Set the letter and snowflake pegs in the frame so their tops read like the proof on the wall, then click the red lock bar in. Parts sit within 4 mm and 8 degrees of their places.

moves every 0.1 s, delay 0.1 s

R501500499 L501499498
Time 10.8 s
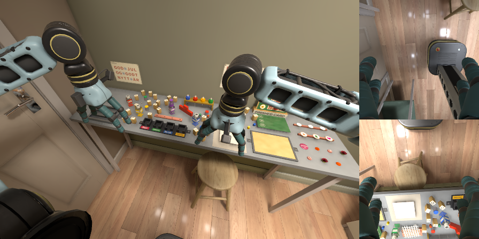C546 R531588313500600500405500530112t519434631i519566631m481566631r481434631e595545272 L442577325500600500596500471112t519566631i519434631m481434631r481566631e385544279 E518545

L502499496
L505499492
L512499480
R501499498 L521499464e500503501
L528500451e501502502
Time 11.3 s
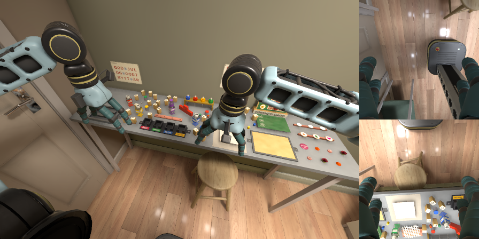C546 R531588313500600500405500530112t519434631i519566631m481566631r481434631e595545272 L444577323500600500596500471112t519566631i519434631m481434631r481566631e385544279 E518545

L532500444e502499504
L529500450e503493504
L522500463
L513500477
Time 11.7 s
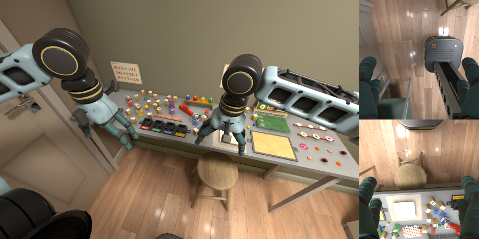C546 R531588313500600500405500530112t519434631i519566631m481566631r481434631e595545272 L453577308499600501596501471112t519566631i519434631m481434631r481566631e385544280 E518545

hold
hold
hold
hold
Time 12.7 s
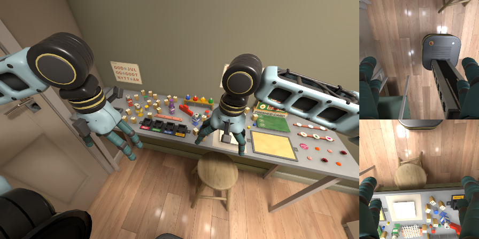C546 R531588313500600500405500530112t519434631i519566631m481566631r481434631e595545272 L456577302500600500596500471112t519566631i519434631m481434631r481566631e386542281 E518545

hold
hold
B503503506
B512512519
L500500500 B523524538
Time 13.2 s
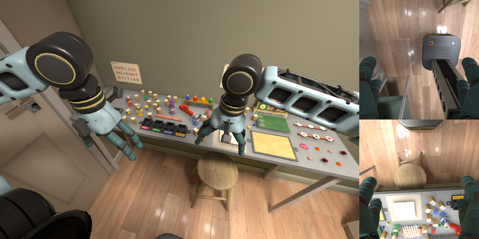C546 R531588313500600500405500530112t519434631i519566631m481566631r481434631e595545273 L456576302500600500596500471112t519566631i519434631m481434631r481566631e385542281 E518545

B532534554
B537540564
B538541565
B535538559
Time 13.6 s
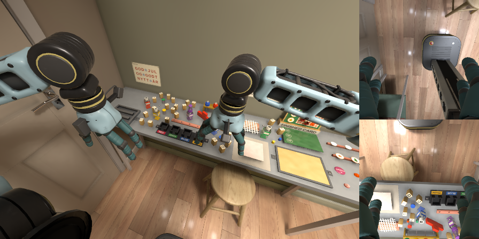C546 R531588313500600500405500530112t519434631i519566631m481566631r481434631e594545273 L456577303500600500596500471112t519566631i519434631m481434631r481566631e385542281 E518545

B527529547
B517518530
B508508514
R504499495 B511506515
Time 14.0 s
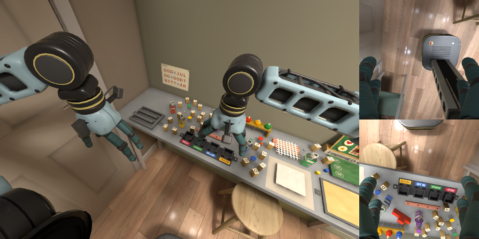C546 R532588312501600499405501530112t519434631i519566631m481566631r481434631e597544270 L457577301500600500596499471112t519566631i519434631m481434631r481566631e387541279 E518545

B522512530
B536521550
B545527562
B548530566
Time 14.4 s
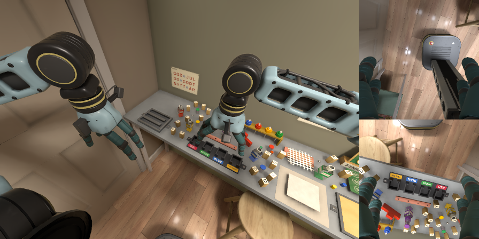C545 R531588314499600501405499530112t519434631i519566631m481566631r481434631e593545276 L456576303499600501596501471112t519566631i519434631m481434631r481566631e384542284 E518545

B546529563
B539524554
B527516539
B513508520
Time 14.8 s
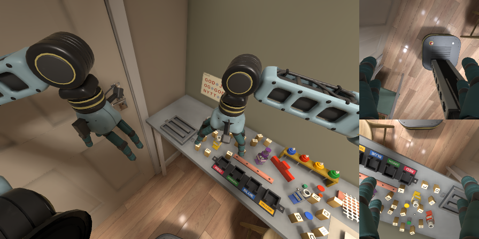C546 R531588312500600499405501530112t519434631i519566631m481566631r481434631e596545270 L456577301500600499596500471112t519566631i519434631m481434631r481566631e386542278 E518545

B508503511
B515503519
B529507536
B541512550
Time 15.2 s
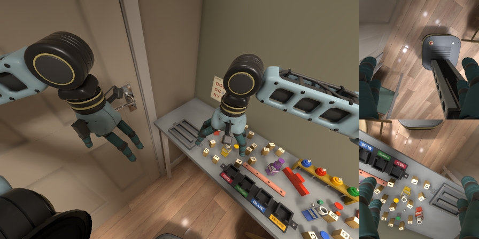C545 R531588313500600501405500530112t519434631i519566631m481566631r481434631e596545274 L456576302500600501596500471112t519566631i519434631m481434631r481566631e386542283 E518545

B548514558
B549515560
B546513556
B538511546
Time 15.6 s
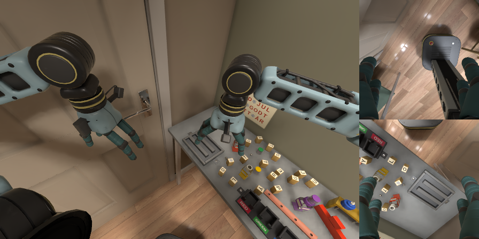C546 R531589313500600499405500530112t519434631i519566631m481566631r481434631e595545271 L456577302500600499596500471112t519566631i519434631m481434631r481566631e386541279 E518545

B526507532
B511504516
hold
hold
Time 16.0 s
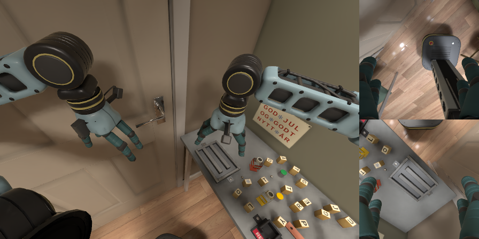C546 R531588312500600499405500530112t519434631i519566631m481566631r481434631e596544270 L456577301500600500596500471112t519566631i519434631m481434631r481566631e386542279 E518545

hold
hold
hold
hold
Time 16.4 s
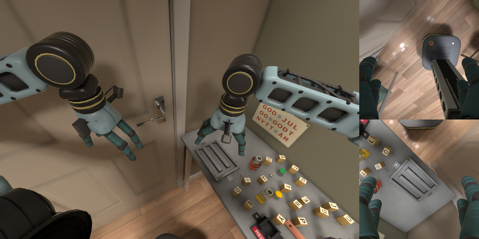C545 R531588313500600500405500530112t519434631i519566631m481566631r481434631e595545273 L456576302500600500596500471112t519566631i519434631m481434631r481566631e386542281 E518545

hold
hold
E494500
E475502
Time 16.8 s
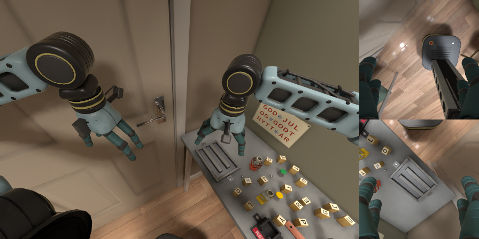C546 R531588313500600500405500530112t519434631i519566631m481566631r481434631e595545272 L456577302500600500596500471112t519566631i519434631m481434631r481566631e386542281 E518545

E444505
E409508
E379510
E358512
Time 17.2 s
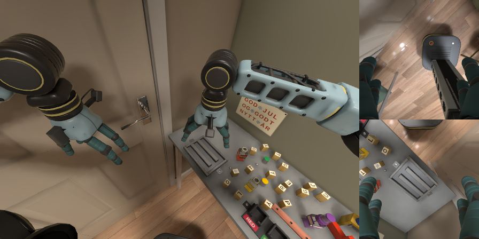C546 R516588317500600500401500513112t519434631i519566631m481566631r481434631e586544288 L444576293500600500599500488112t519566631i519434631m481434631r481566631e379541260 E508546

E350512
E356512
E375510
E405508
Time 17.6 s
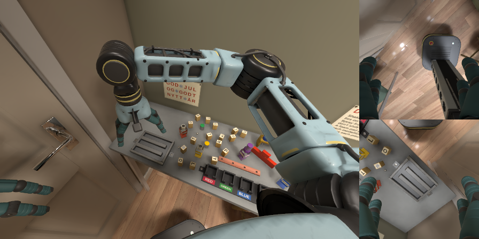C549 R464587311500600500411500455112t519434631i519566631m481566631r481434631e538543326 L417575251500600500589500545112t519566631i519434631m481434631r481566631e382540187 E474548

E442505
hold
hold
hold
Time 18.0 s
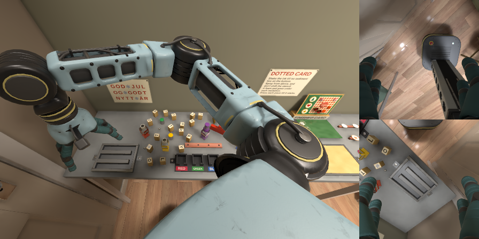C551 R440586295500600500430500429112t519434631i519566631m481566631r481434631e505543333 L415575224500600500570500571112t519566631i519434631m481434631r481566631e401540151 E455550

hold
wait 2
R504500504500501500500t500506500i500494500m500494500r500506500
R509500510500502500500t500512500i500488500m500488500r500512500
R519500525500505500500t500512500
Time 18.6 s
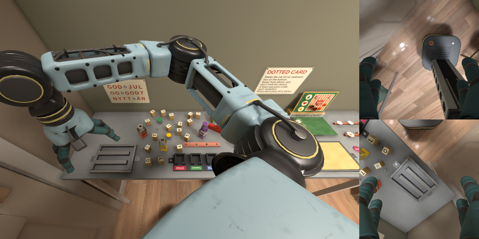C551 R439586295500600500430500428109t519438631i519563631m481563631r481437631e504543334 L415575223500600500569500572112t519566631i519434631m481434631r481566631e402540150 E454550

R530499540500508500500t500511500i500489500m500489500r500511500
R539500554499510500500t500511500i500489500m500489500r500511500
R545502561499512499500t500511500i500489500m500489500r500511500
R547511565499512499500t500511500i500489500m500489500r500511500e563510517
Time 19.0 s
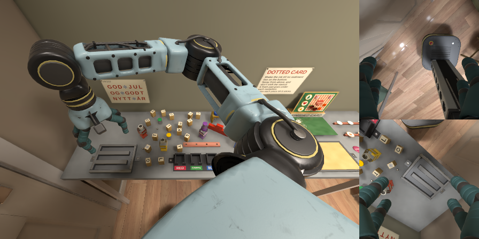C551 R448586307500600499425500434080t519453631i519549632m481549632r481451632e514544339 L415575223500600500569500572112t519566631i519434631m481434631r481566631e402540150 E454550

R547523566500513499500t500511500i500489500m500489500r500510500e563511512
R547538566500513499500t500511500i500489500m500489500r500511500
R548549566500513499500t500512500i500489500m500489500r500511500
R548557566500513499500t500511500i500489500m500489500r500511500
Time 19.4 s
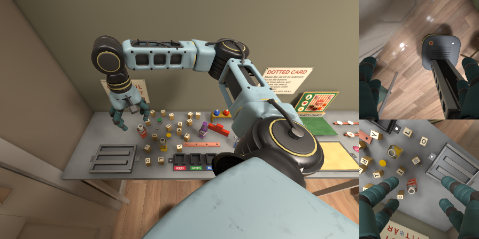C551 R462594328500600498416499446054t519466632i519536632m481536632r481463632e534548343 L415575223500600500569500572112t519566631i519434631m481434631r481566631e402540150 E454550

R548560566500513499500t500506499i500489499m500489499r500511499
R548562566500513499500t500504499i500494499m500494499r500506499
R548562566500513499500i500498499m500498499r500502499
R546560564500512499500t500507499i500492498m500492498r500508498
